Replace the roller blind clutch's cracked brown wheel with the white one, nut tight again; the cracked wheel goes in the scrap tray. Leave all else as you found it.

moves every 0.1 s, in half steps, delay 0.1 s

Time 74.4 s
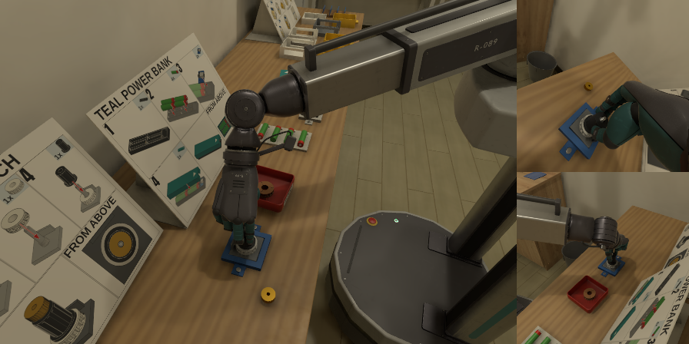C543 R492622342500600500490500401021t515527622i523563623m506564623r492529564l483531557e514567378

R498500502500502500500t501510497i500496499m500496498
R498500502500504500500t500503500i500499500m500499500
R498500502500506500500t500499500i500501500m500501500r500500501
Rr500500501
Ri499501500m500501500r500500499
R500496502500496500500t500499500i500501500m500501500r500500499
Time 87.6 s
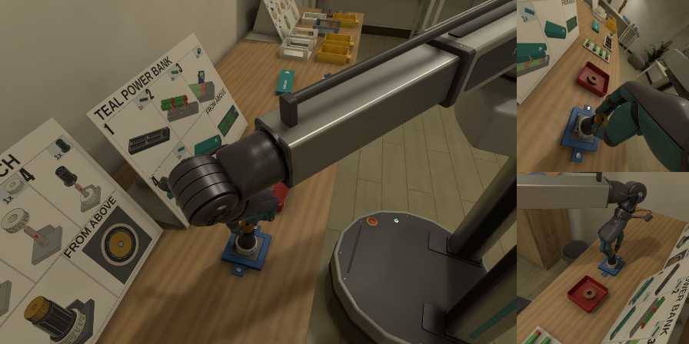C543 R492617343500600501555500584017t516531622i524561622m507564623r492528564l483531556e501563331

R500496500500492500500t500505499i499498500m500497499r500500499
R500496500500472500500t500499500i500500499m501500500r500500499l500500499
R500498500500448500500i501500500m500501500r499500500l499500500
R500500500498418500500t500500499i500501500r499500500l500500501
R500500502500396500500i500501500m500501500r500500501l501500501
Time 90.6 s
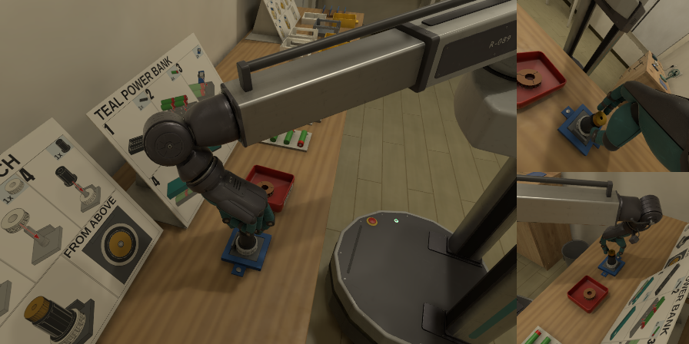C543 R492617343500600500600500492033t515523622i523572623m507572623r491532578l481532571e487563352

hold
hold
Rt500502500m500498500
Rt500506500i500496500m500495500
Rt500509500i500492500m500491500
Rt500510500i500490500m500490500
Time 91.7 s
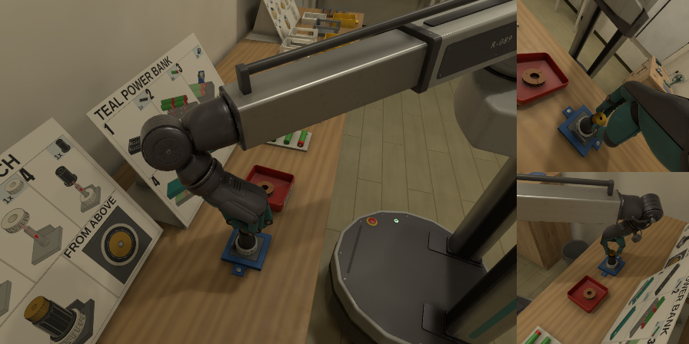C543 R492617343500600501600500493019t516531621i523565623m506565622r492531576l482532568e486563351

R500500502498522500500t501518493i499490497m500489496r500499496l502499496
R500500502500544500500t501517494r500499496l502499496
R500502504500570500500r500499496l501499496
R500502504500590500500i498491498r500499496l501499496
R500502502498608502500t503518493r500499496l501500496
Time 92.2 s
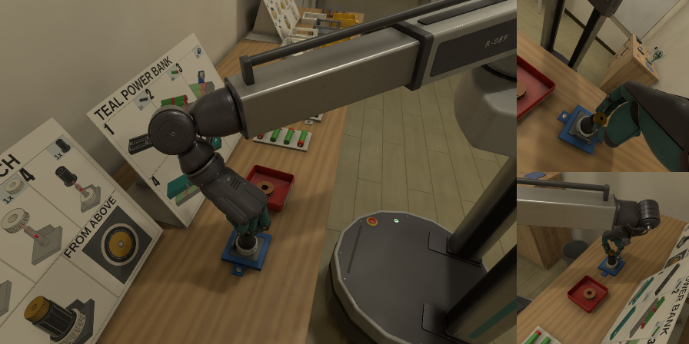C543 R492617343500600501586500448018t514531621i524564622m507564622r492529571l483530562e489563363

R500502502498618502500r500499496
R502502502498622502500m499490497r500499496l500500498
R502502502498624500500r500500496l500500498
R500502502498624502500
R500502502498622502500
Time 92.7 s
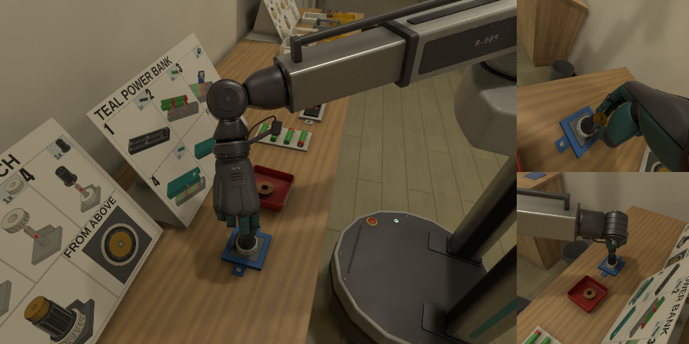C543 R492617343501600501494501400018t515531621i524564622m506563623r492529566l483530557e513563378

R500500502500624504500r500500497l500501500
R500500502500620504500
R500500502500610504500
R500500500500602504500
R500500500500600502500
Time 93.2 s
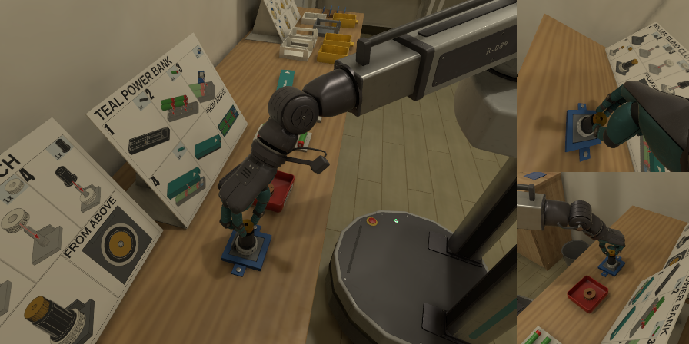C543 R492617343501600500411501454018t515531621i524564623m506564623r492529564l483531557e537562370

R500500500500600502500
R500500500502604502500
R498500500504614502500
R498500500504620502500
R498500500502622500500
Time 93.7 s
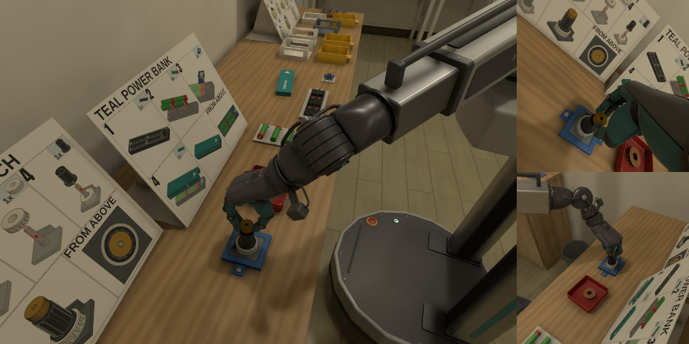C543 R492617343500600499412501548018t514531621i524564623m506564623r492529564l483531557e539562348

R498500502502624500500
R496500502502624500500
R498500500502624498500
R498500500502622496500
R498500502502616496500
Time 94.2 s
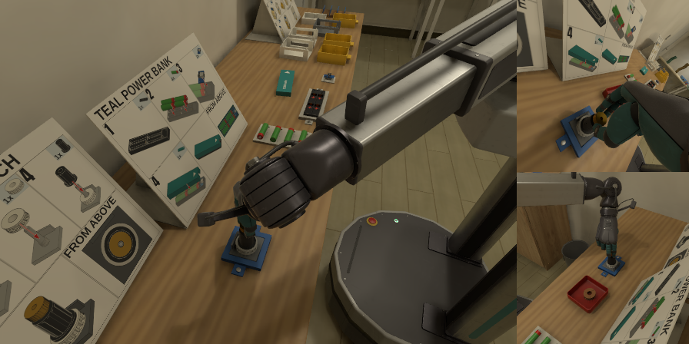C543 R492617342499600499504501600018t515531621i524564623m506564623r492529564l483531557e516563330

R498500502502598498500
R498498502500574498500
R498498502500538498500t504518494m500490496
hold
hold
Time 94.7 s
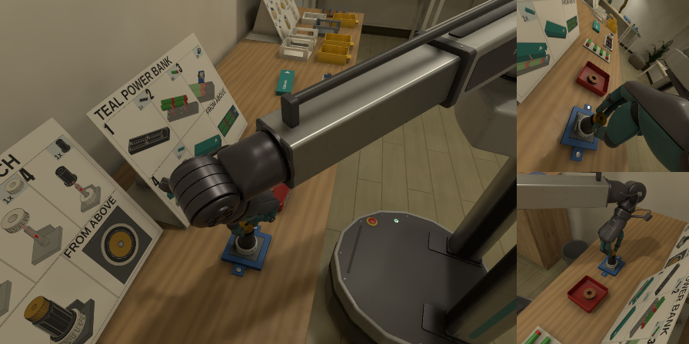C543 R492617342499600501555500584018t515531621i524564623m506564623r492529564l483531557e501563331

R500498502498498498500t503516494i499492498m500492496
R500498502498492498500t501507498i499497499m500496499r500500499
R498498502500472500500t499500500i500501500m500501500r500500501
R498498502500448500500t499499500r499500500
R500498502500418500500m500501500r500500499
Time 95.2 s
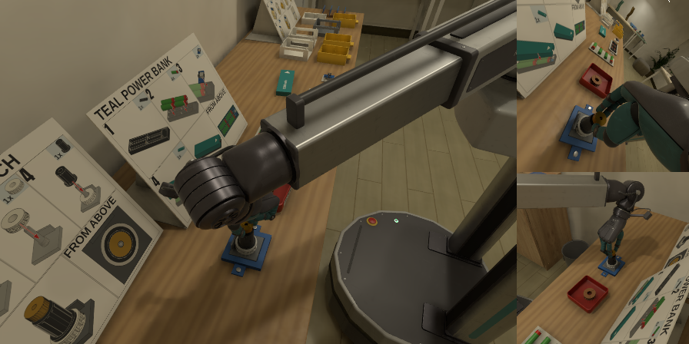C543 R492617342500600500537500593021t516530622i524566623m506566623r492529565l483531557e506563329

R500500502500396500500t500499500i500501500r500500499
R502500502500384502500t500498500i500502500m500502500
R502498502500382502500t500494500i500505500m500506500r500500503l500500502
R502498502500382502500m500507499r499501506l500499505
R500500502500380502500m500504499l500500509
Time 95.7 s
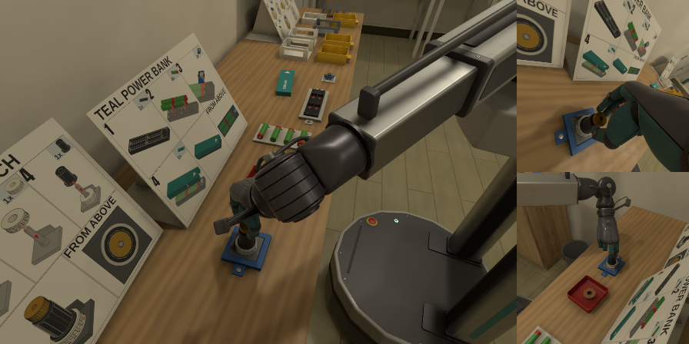C543 R492617342501600500442500581031t515525622i524570623m506572623r492529568l483531559e531562337

R500500504500382502500t500499500m500501500l500500505
R502498504498382502500m500499500r500501503l500501503
R502498504498386500500r500501503l500501502
R500498504498392500500m500499500r500501503l500501502
R498498504498396502500r500501503l500501502
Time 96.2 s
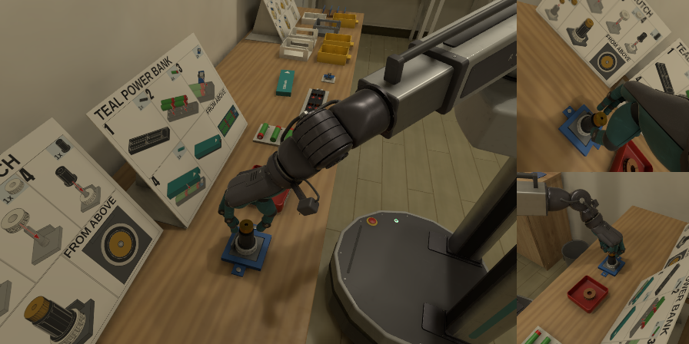C543 R493617342501600501400501491033t515524622i524571623m506572623r492530574l482531565e541562360

R498498506496398502500r500501503l500501502
R498500506496400500500r500501503l500501505
R496500504496398498500
R496498502496394498500
R496498502496388498500
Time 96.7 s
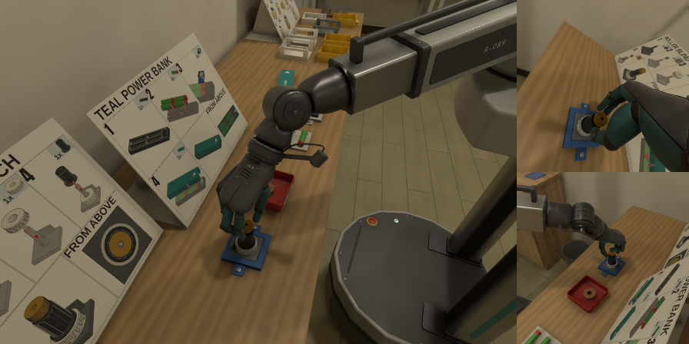C543 R492617343500600501447501415033t515524622i524571623m506572623r492532578l482532570e527562376

R498498502498382498500
R498498502498380498500
R498498502498380496500
R496500504500382496500
R496500502500382496500
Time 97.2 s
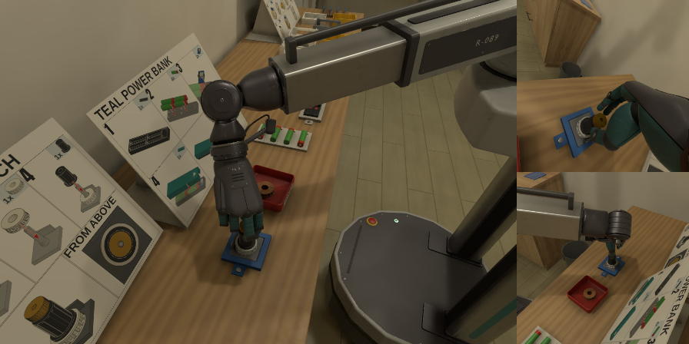C543 R492617343499600500549501413033t515524622i524571623m506572623r492532578l482532570e500563373

R498498502500382496500
R498498502502386496500
R498498502502398496500
R498498500502422496500
R500498500502456498500
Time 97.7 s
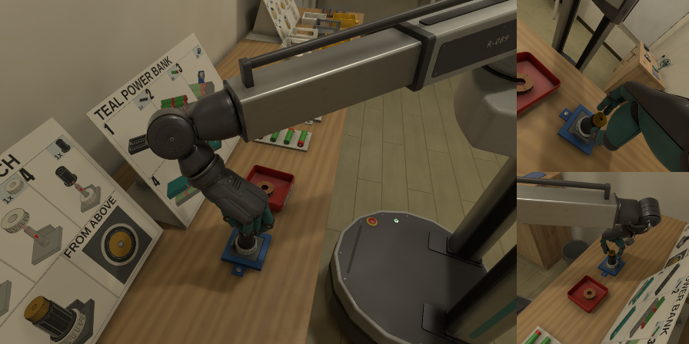C543 R492617343500600500599500487033t515524622i524571623m506572623r492532578l482532570e487563353

hold
R500498502
hold
Rt500502500i500499500m500498500
Rt500506500i500496500m500494500
Rt500509500i500492500m500491500
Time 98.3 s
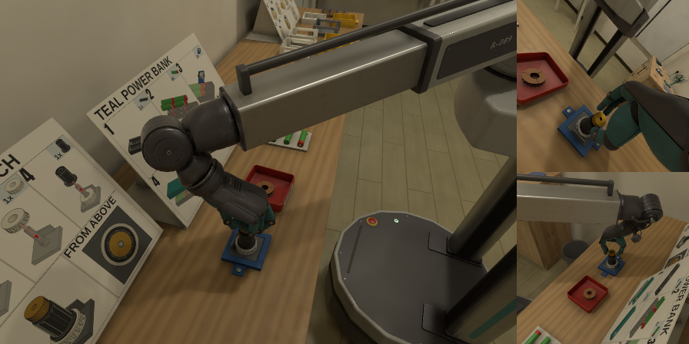C543 R492617343500600501600500493029t515526622i524570623m506569623r492532578l482532570e487563351

Rt500509500i500490500m500495500
Rt500499500i500496500m500495500
Rt500504499i499499500m500497499
Rt501512496i499496499m500494498r500499496l501499498
Rt502520493i499493498m499492497l501499496
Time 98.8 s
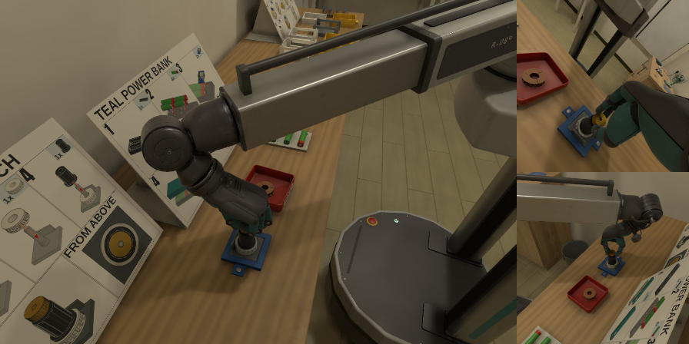C543 R492617343500600501600500493020t515529622i524565623m506564623r492532578l482532570e487563351

R498500502498506500500t502520492i499492497m499491496r500499496
R500500502498522500500t502520493i498490498m499489496r500499496l501499496
R500500502500544500500r500499496l501500496
R500502504500570500500i498489498r500499496l501500496
R500502504500592500500r500499496l501500496
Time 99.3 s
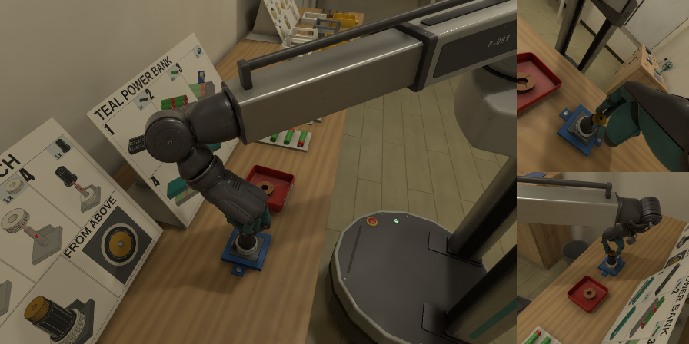C543 R492617343500600501593500464017t515531622i524564623m505563623r492530572l483531563e488563359

R500502502498608502500r500499496l501500496
R500502502498618502500t502520492i499491497r500499496l501500496
R500502504498622502500m500491496r500499496l500500497
R500502502498622502500r500500496
R500502502498624502500
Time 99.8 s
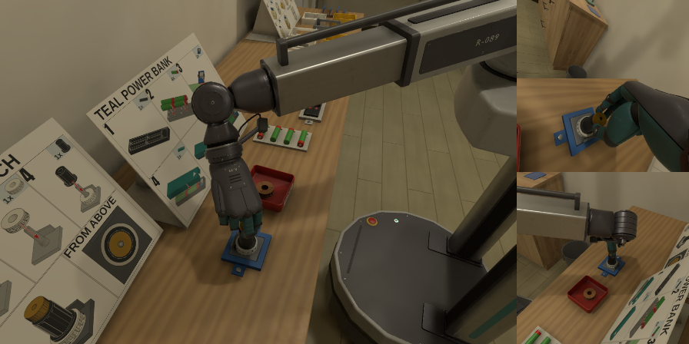C543 R492617343501600501516501401017t515531622i524563622m506562623r492529566l483531557e507563377

R502502502498622502500i498491498r500500497
R502502502500622502500
R502500502500620504500
R500500500500612504500
R500500500500602504500
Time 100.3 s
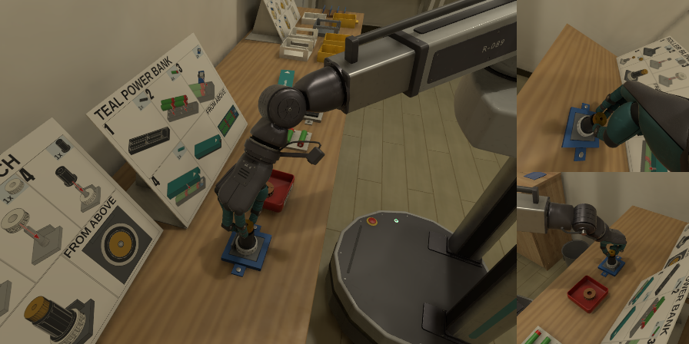C543 R492617343501600500421501439017t514531622i524564623m506563623r492528565l483531556e534562373

R500500500500600504500
R500500500500600502500
R500500500502604502500
R498500500504612502500
R498500500504620502500
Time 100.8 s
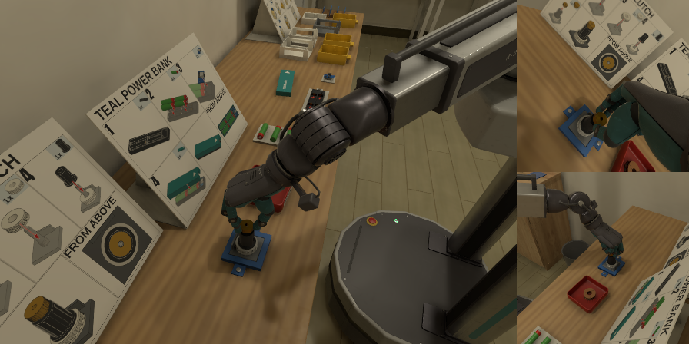C543 R492617343501600499404501527017t514531621i524564623m506564623r492528565l483531556e540562353

R498500500502624500500
R498500500502624500500
R496500500502622500500
R496500500502624498500
R498500502502624498500
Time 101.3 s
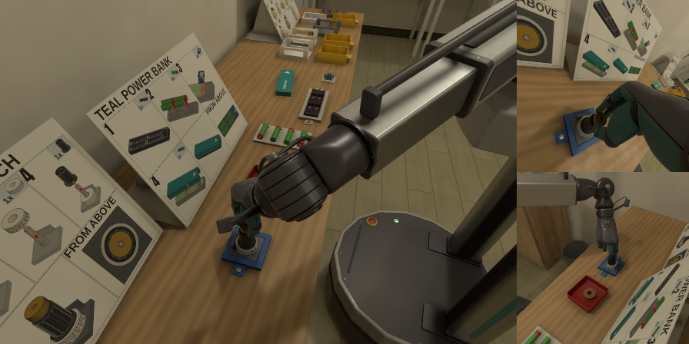C543 R492617343499600499482501598017t514531621i524564623m506564623r492528565l483531556e521563332

R498500502502618496500
R498500502500598496500
R498498502500572498500
R498498502500538498500
hold
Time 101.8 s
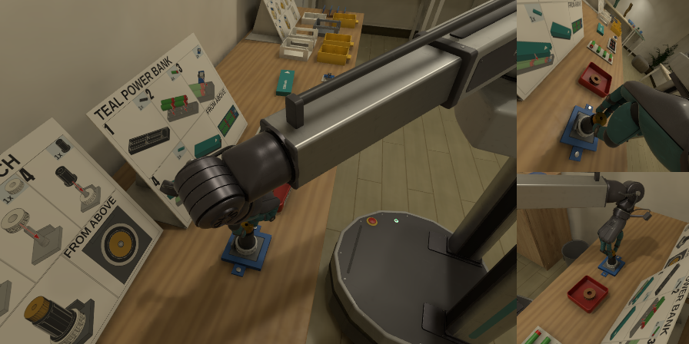C543 R492617342499600500554500584017t514531621i524564623m506564623r492528565l483531556e501563331

R500500502500502498500
hold
hold
R498498502500496500500t502514495i499493498m500492497
R498498502500490500500t501504499i500498500m500498499r500500499
R498498502500472500500t500499500i500501500m500501500r500500501
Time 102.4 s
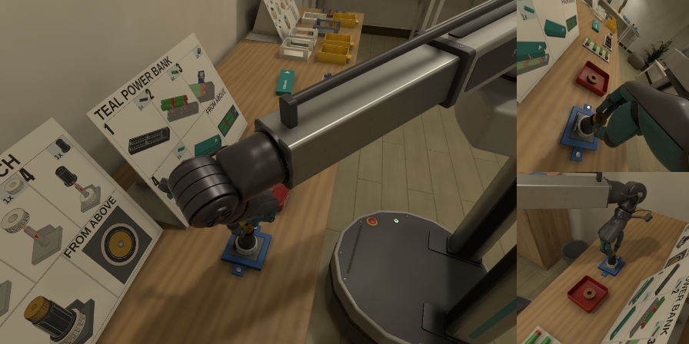C543 R492617343500600501553499585018t515531622i524564623m506564623r492528565l483531556e502563330

R500498502498450500500r499500500
R500498502498420500500t499499500m500501500r500500499
R500498502500396500500t499499500i500501500m500501500r500500499
R500498502502384500500t499497500i500503500m500503500
R502500502500382502500t500494500i500506500m500507500r500500503l500500502
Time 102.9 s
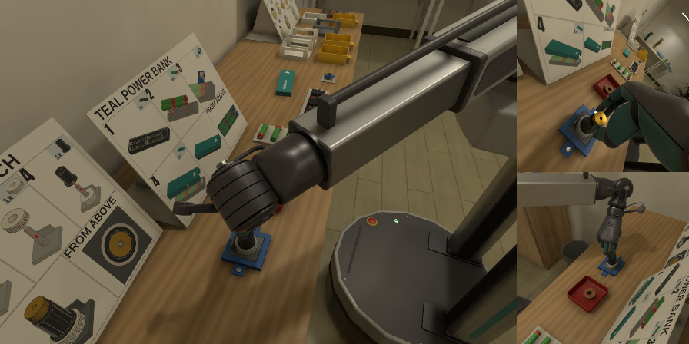C543 R492617342501600500491500600023t515529622i524567623m505566623r492528565l483531557e521563331

R502500502500382502500t500495500i500504500r500500505l499500509
R502498502500380502500m501503500r499502508l499500506
R500498502500380502500r499502507l499501509
R500500502498382502500t501500500r500501503l500501506
R500500504498388500500r500501503l500501506
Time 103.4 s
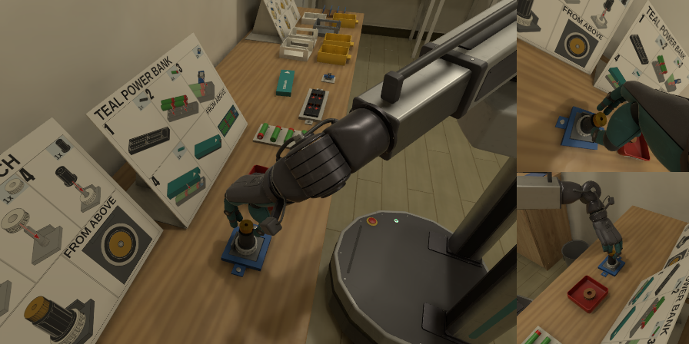C543 R492617342501600501408500540033t514524622i524571623m506572623r491530574l482531566e540562351

R500498506496390500500r500501503
R500498506496396500500
R498498506496400502500
R498498504496400500500
R496498504496398500500
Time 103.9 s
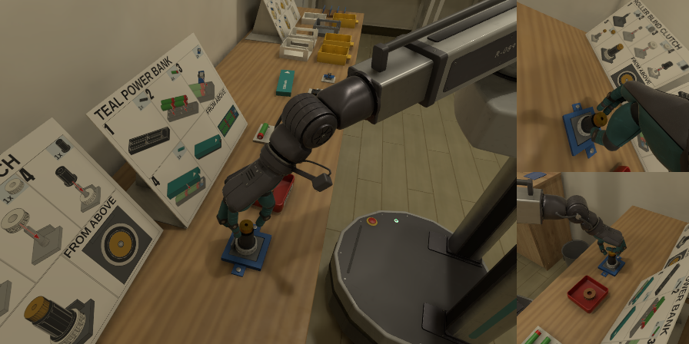C543 R493617343500600501414501448033t515524622i524571623m506572623r492531578l482532570e535562372

R496498504496392498500
R496500502498388498500
R498498502498384498500
R498498502498382496500
R496498502498380496500
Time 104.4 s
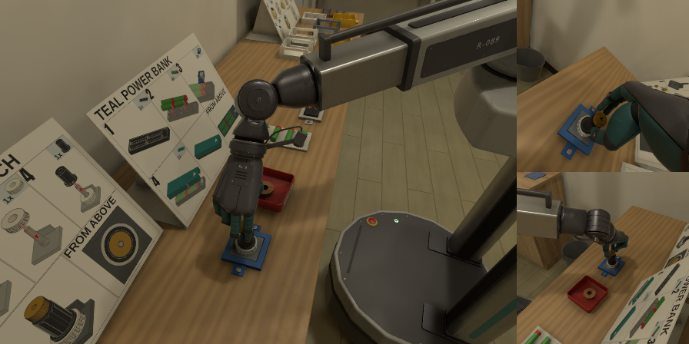C543 R492617343499600501497501400033t515524622i524571623m506572623r492531578l482532570e511562377

R496498502498380496500
R498498502500382496500
R498498502500382496500
R498498502502386496500
R498498502502398496500
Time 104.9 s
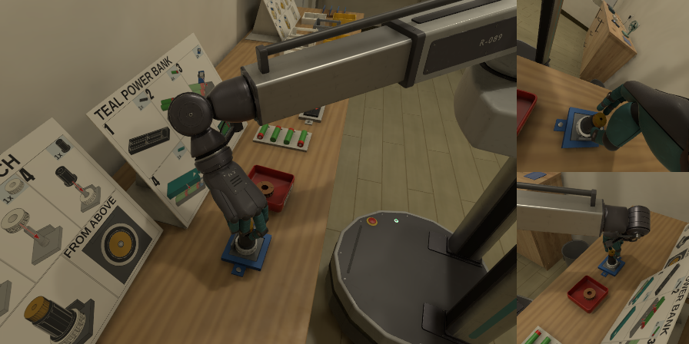C543 R492617343499600499586501449033t515524622i524571623m506572623r492531578l482532570e489563361

R498498500502420496500
R498498500502454498500
hold
hold
Ri500499500m500499500
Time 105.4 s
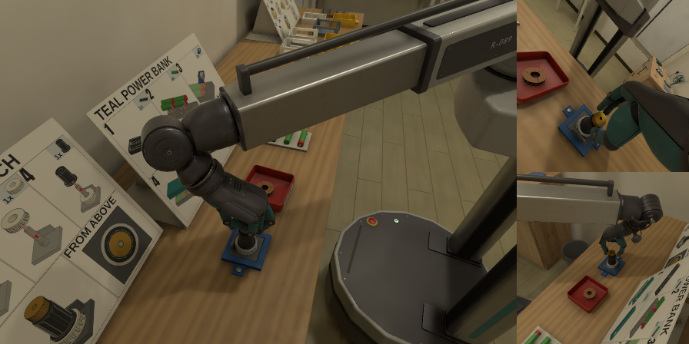C543 R492617343500600500600500494033t515524622i524571623m506572623r492531578l482532570e487563351

Rt500504500i500495500m500495500
Rt500507500i500492500m500492500
Rt500510500i500494500m500494500
Rt500504500i500494499m500494500
Rt500501499i499497499m500498499
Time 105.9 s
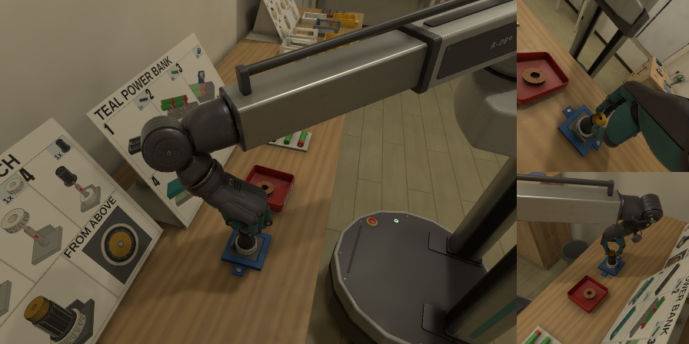C543 R492617343500600500600500494020t515529622i524565623m507565623r492531578l482532570e487563351

Rt501508497i499494499m500495498r500500498l501500499
Rt502516494i498491498m499492496r500499496l502499496
Rt502519493i498489497m499491496r500499496
R500500502500514500500r500499496l502499496
R500500502500534500500i499489498m500491497r500499496l501499496
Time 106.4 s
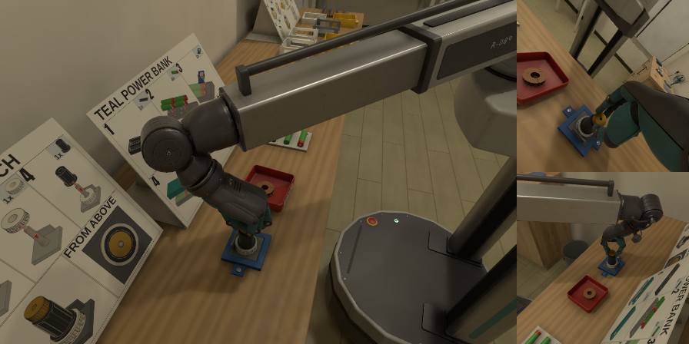C543 R492617343500600501600500490018t515530621i523564623m506563622r492530574l483531566e487563352

R500500504498558500500t502518494r500499496l501499496
R500502504498580500500r500499496l501500496
R500502504498600500500r500499496l501500497
R500502504498614502500t503519493r500499496l501500498
R500502504498622502500r500499496l500500498
